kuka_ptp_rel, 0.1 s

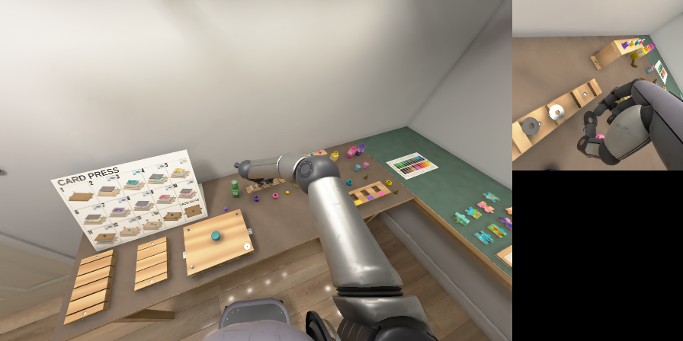R joints 97 4 39 64 85 67 -55, 599 -91 859, 1 0 -100, 51 -86 1, 8, tips 15 24 91, 15 52 92, 6 37 55, -8 35 49. Torso joints 824. Base. Head -5 49. Camera 130 -8 1494, 66 -6 -75, -9 -100 0

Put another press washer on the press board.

PTP_REL {A1 1.37, A2 -1.27, A3 0.88, A4 3.81, A5 0.39, A6 1.61, A7 3.68}
GRIP(0.0)
